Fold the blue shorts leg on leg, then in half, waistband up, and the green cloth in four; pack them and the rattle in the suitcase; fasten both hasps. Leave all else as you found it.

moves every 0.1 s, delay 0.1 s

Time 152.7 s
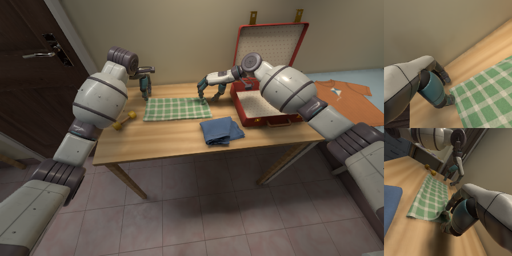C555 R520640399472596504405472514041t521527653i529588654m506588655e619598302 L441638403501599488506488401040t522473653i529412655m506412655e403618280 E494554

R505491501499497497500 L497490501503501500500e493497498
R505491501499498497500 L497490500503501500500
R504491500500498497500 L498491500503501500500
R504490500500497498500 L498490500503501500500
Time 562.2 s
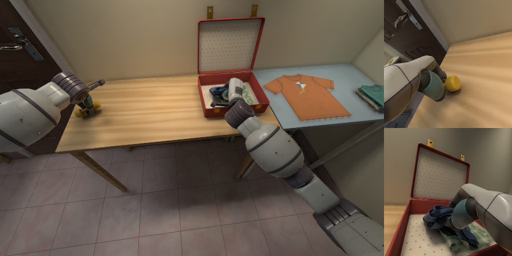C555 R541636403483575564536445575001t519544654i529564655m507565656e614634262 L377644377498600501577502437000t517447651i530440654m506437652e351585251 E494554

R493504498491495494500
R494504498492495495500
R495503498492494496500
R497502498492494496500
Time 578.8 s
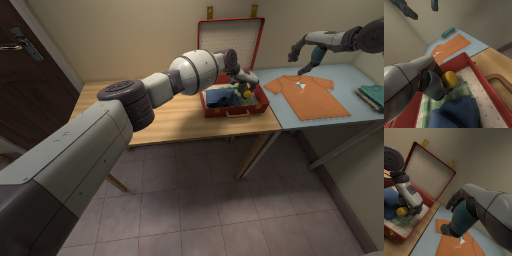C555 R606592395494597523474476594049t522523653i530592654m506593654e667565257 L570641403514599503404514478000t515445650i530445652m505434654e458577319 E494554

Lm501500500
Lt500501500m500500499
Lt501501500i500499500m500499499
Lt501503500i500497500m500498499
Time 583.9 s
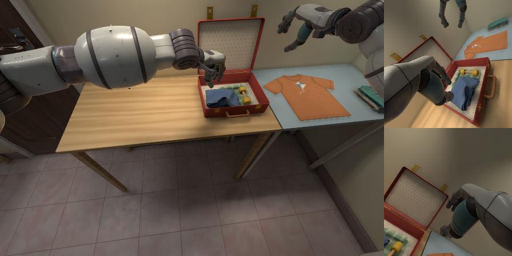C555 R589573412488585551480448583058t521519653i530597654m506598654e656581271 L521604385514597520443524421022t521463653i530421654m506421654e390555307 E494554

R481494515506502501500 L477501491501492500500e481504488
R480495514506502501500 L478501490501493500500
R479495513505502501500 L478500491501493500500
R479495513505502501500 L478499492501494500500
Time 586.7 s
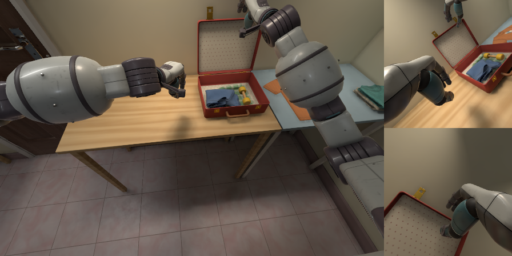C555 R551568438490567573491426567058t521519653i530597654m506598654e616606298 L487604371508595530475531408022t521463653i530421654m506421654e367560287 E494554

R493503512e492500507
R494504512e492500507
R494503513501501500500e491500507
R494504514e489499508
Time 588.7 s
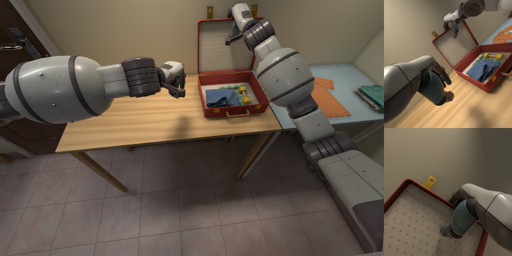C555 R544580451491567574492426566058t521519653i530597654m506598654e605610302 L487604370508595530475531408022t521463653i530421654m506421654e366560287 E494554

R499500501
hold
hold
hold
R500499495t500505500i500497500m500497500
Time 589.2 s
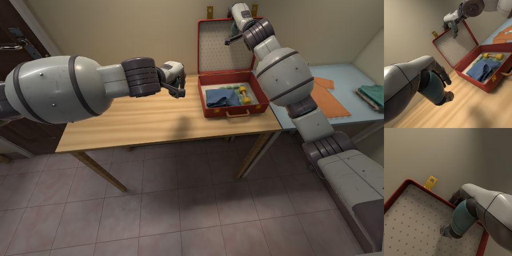C555 R544580451491567574492426566058t521519653i530597654m506598654e605610302 L487604370508595530475531408022t521463653i530421654m506421654e366560287 E494554

R501498491501500501500t500506500i500493500m500493500
R502497489i500490500m500490500
R501496488502500500500t500504500i500501500m500495500
R501497488t500503500m500495500
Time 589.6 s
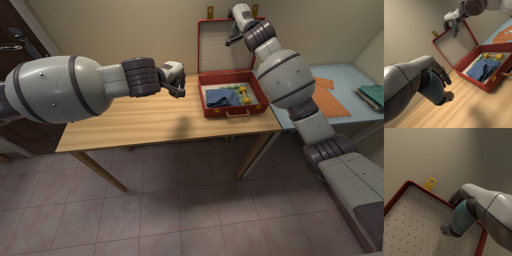C555 R544579447490566575492425565045t521524653i530591655m506589654e607612299 L487604370508595530475531408022t521463653i530421654m506421654e366560287 E494554

R502497487502500500500t500503500
R502496487t500503500m500498500
R501497485502500500500i500497500
R502497484t501512498i500490499m500496499
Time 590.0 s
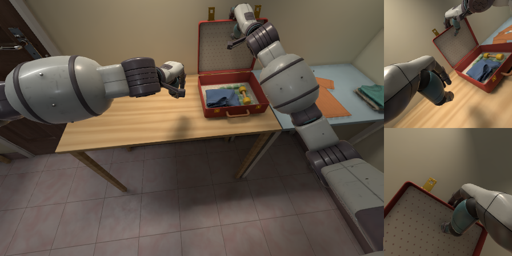C555 R545578442490564576492423563043t522528653i530595655m506587654e609614295 L487604370508595530475531408022t521463653i530421654m506421654e366560287 E494554

R502499484502500501500t502523494i500483497m500492497
R502499483503499501500t502526492i500483496m500491497
R501502482t499491502i500500501m500503501e508507485
R502502482502500500500t498481505i500507503e508507485
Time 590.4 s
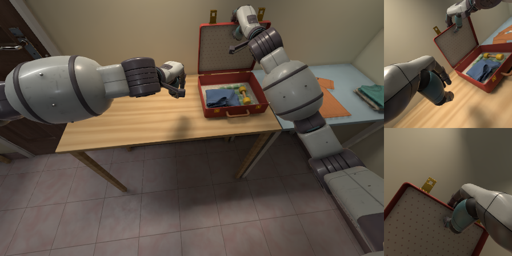C555 R546577434489561579492421560009t523550648i530579652m506579652e612618290 L487604370508595530475531408022t521463653i530421654m506421654e366560287 E494554

R502503482502501500500t498478505i500508503e506509484
R502504481503500500500t499492501
R502504481503500500500t500499500
R503505481502500500500i500499500 L500500500
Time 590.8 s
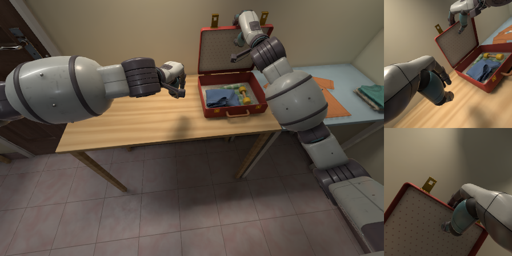C555 R547578426489558581493418557038t521528653i530588655m506586654e614622282 L487604370508595530475531408022t521463653i530421654m506421654e366560287 E494554

R502505481502500500500
R502506481503500500500i500498499
R502507480503500501500
R502507480503500501500
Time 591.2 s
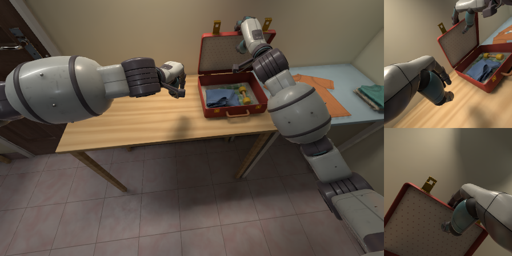C555 R548580418489555583493416554036t521530653i530587655m506586654e615627274 L487604370508595530475531408022t521463653i530421654m506421654e366560287 E494554

R502508481503500500500
R502509482503500500500
R502509482503500500500
R502509483504500500500e496513477
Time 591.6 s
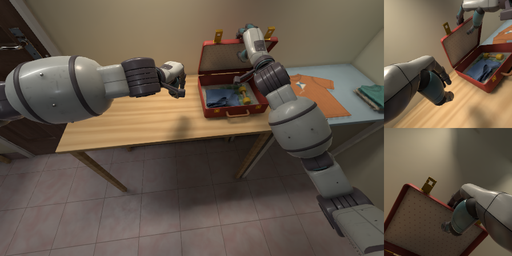C555 R549584410489551585494414551036t521530653i530586654m506586654e615633264 L487604370508595530475531408022t521463653i530421654m506421654e366560287 E494554

R501510483503500501500e495513477
R501511484503500501500e493513477
R502512484503501500500e492513477
R502512485503501500500
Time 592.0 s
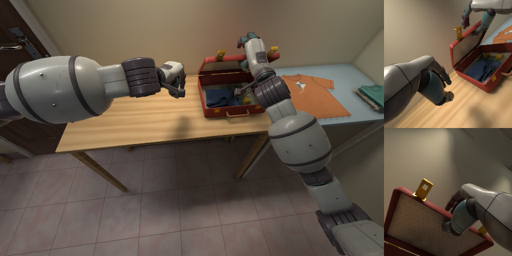C555 R550588402488547588494412546036t521529653i530586654m506586654e613638254 L487604370508595530475531408022t521463653i530421654m506421654e366560287 E494554

R501511486503500500500
R501511487503500500500
R502512487503500501500
R501512488502500501500
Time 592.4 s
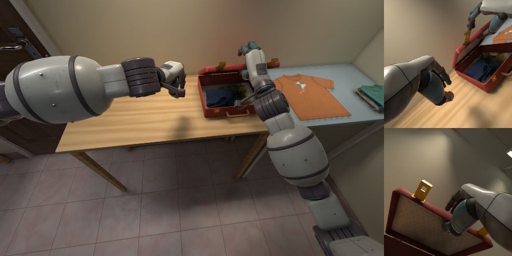C555 R551593396489543590495410542036t521529653i530586654m506586654e608643244 L487604370508595530475531408022t521463653i530421654m506421654e366560287 E494554

R501511489502500500500
R501510489503500500500
R501511490
R501510491502500500500
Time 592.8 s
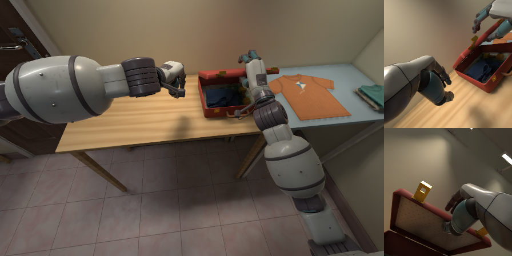C555 R551598391488539591495408539036t521529653i530586654m506586654e603647236 L487604370508595530475531408022t521463653i530421654m506421654e366560287 E494554

R501510492502500500500t500501501
R500510493502500500500
R500509494
R500505496
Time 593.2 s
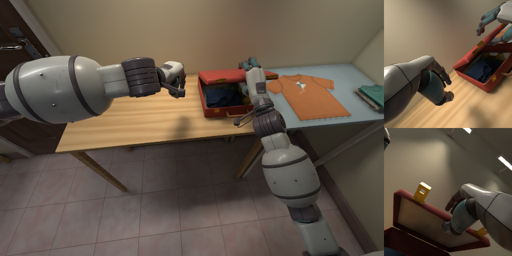C555 R552602388488537592495407537036t521529654i530586654m506586654e598650229 L487604370508595530475531408022t521463653i530421654m506421654e366560287 E494554

hold
R500500500t500501499
hold
Rt500501499
hold
R501499500
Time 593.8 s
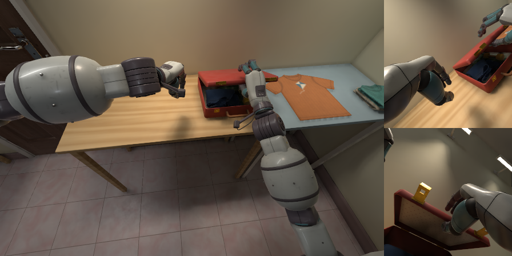C555 R552603388488537592495407536036t521530653i530586654m506586654e598650229 L487604370508595530475531408022t521463653i530421654m506421654e366560287 E494554

hold
R501499500501500500500
hold
hold
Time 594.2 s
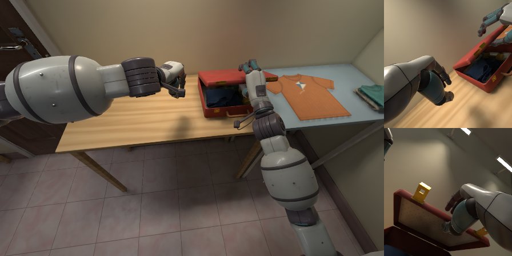C555 R552602388488536593495407536036t521530653i530586654m506586654e597650229 L487604370508595530475531408022t521463653i530421654m506421654e366560287 E494554

Rt500501500
R500502499
R500505497
R500507496
R501509495501500501500
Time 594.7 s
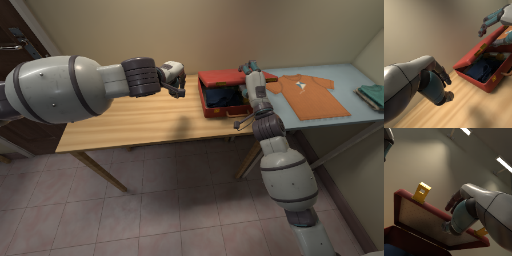C555 R552604387488536593495407536036t521530653i530586654m506586654e596651227 L487604370508595530475531408022t521463653i530421654m506421654e366560287 E494554

R501511495
R500513494502500500500
R500514494
R501515493502501500500
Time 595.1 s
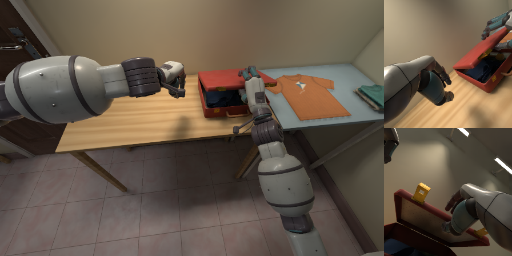C555 R552609385488534593496406534036t521530653i530586654m506586654e589653221 L487604370508595530475531408022t521463653i530421654m506421654e366560287 E494554

R501514493
R500515494501500500500
R501513495502500500500
R501513495
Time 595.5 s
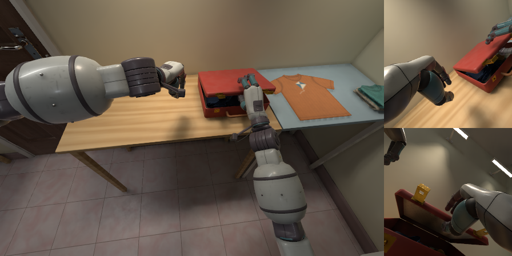C555 R553615382488532594496405531036t521530653i530586654m506586654e580655215 L487604370508595530475531408022t521463653i530421654m506421654e366560287 E494554

R500511495501500501500
R500508496501500501500
R500506497501500500500
R501504497
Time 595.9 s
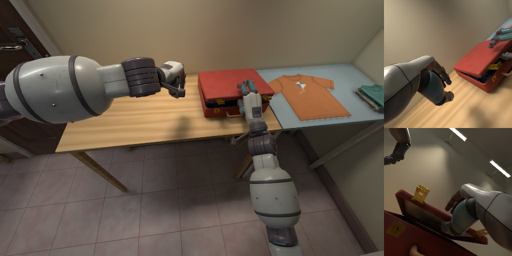C555 R553619380488529595497404529036t521530653i530586654m506586654e574656212 L487604370508595530475531408022t521463653i530421654m506421654e366560287 E494554

R501503497
R500502496
R500501496
R501501496
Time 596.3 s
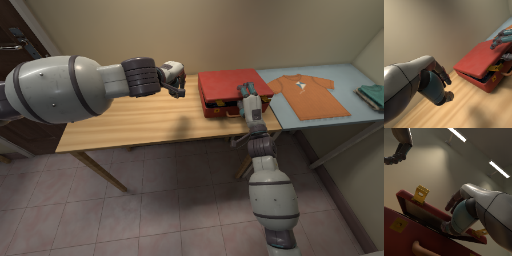C555 R553621379488529595496404529036t521530653i530586654m506586654e573656210 L487604370508595530475531408022t521463653i530421654m506421654e366560287 E494554

R501501496
R500501496
R500500496
R500500496
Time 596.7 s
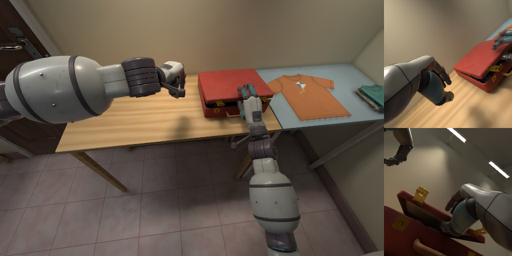C555 R553621377488529595496404529036t521530653i530586654m506586654e573656209 L487604370508595530475531408022t521463653i530421654m506421654e366560287 E494554

R501500496t500501500
R501500496
R500500496
R500500496
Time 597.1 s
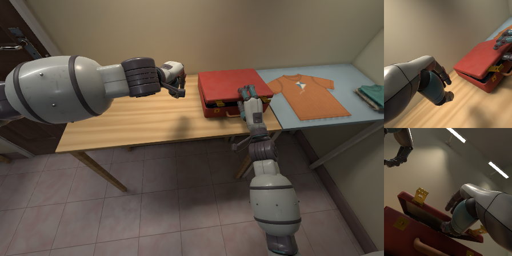C555 R554621376488529595496404529036t521529653i530586654m506586654e573656207 L487604370508595530475531408022t521463653i530421654m506421654e366560287 E494554

R500501496t500502500
R500501496
R500501497
R501501497
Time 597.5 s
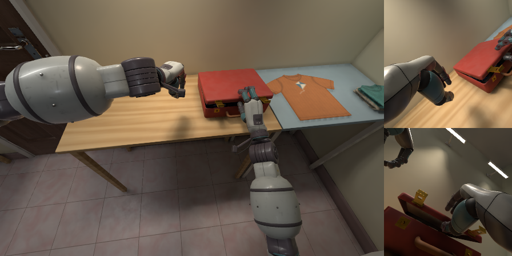C555 R554622374488529595496404529036t521530653i530586654m506586654e573656205 L487604370508595530475531408022t521463653i530421654m506421654e366560287 E494554

R501501497
R500501496
R500501496
R500501497t500500499
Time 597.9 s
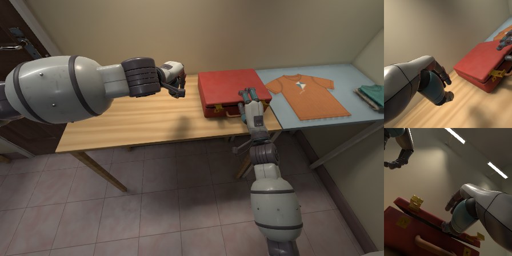C555 R554622372488529595496404529035t521531653i530586654m506586654e573655203 L487604370508595530475531408022t521463653i530421654m506421654e366560287 E494554

R500501497t500499500
R501502496
R501501496
R500501496
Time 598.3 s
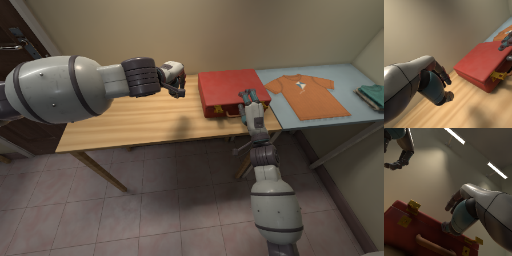C555 R554623371488529595496404529036t521530653i530586654m506586654e572655202 L487604370508595530475531408022t521463653i530421654m506421654e366560287 E494554

R500500496
R501499496
R501497495499500500500
R501497493
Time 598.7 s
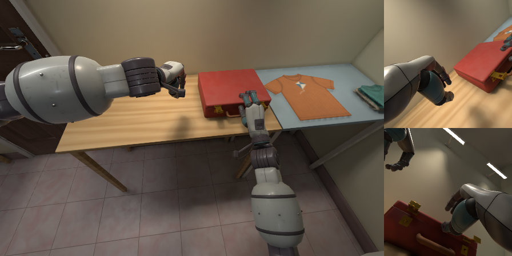C555 R555622369488529595496404529036t521530653i530586654m506586654e573655200 L487604370508595530475531408022t521463653i530421654m506421654e366560287 E494554

R501497492499500500500
R501497493
R500497496
hold
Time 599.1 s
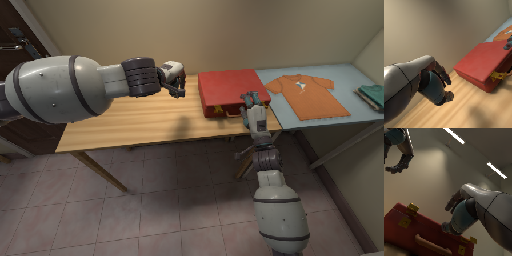C555 R555621366488531594496405531036t521530653i530586654m506586654e575654197 L487604370508595530475531408022t521463653i530421654m506421654e366560287 E494554

hold
hold
hold
R501498500499500500500t500498500i500502500m500502500 L504500503499501500500
R502496500498500500500t500495500i500505500m500505500 L508500505499502500500
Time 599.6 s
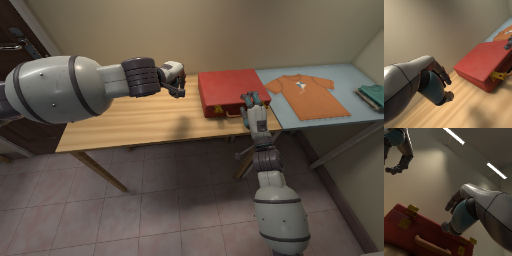C555 R555621366488531594496405531036t521530653i530586654m506586654e576654197 L487604370508595530475531408022t521463653i530421654m506421654e367560287 E494554

R504495501497500500500t500492500i500508500m500509500 L511500507499502501500
R504494501497500500500t500490500i500510500m500510500 L513500508498502501500
R504493501497500500500 L514500509498503501500
R505493501497500499500 L514500510498504501500e512494512
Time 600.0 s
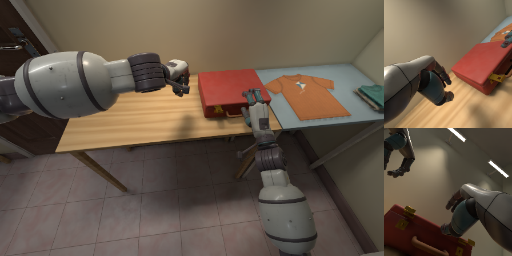C555 R556619366488535593496406535055t521521653i530596654m506596654e585652199 L492604373508596527472528408022t521463653i530421654m506421654e371560292 E494554

R505492501497500499500 L516500511498504500500e513493513
R505492502496500500500 L517500512498504500500
R506493502496500500500e535489509 L518501512498504501500
R507493502496500499500e536487509 L519501513498504501500
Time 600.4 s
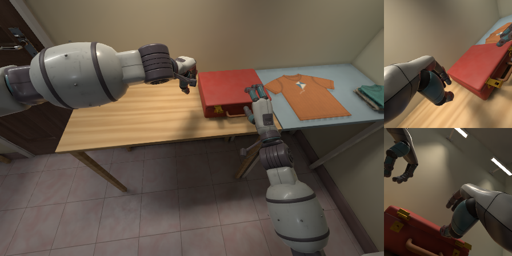C555 R559615367488540591496408540060t521518653i530598654m506598654e598649202 L499604378508597524466525409022t521463653i530421654m506421654e378557298 E494554

R507495502495499499500e533488509 L520502513497505501500
R507496503495499500500e531488510 L520502514497505501500
R507496503495500500500e531487510 L520501515498505501500
R508496503495500499500 L521501516498505501500
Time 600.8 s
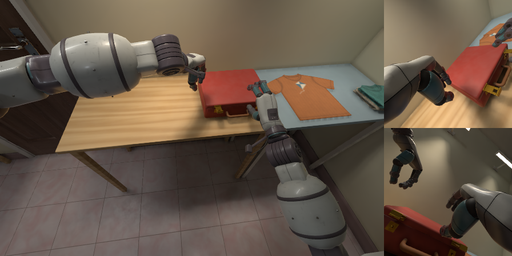C555 R562614368488546588495411546060t521518653i530598654m506598654e611644207 L508605384508598519459520411022t521463653i530421654m506421654e386555304 E494554

R509497503495500499500 L522502516497505501500
R510497504495500499500 L522502517497505501500
R510497505494500499500 L523502517498505501500
R510497505494500499500 L523502517498505501500e525494513
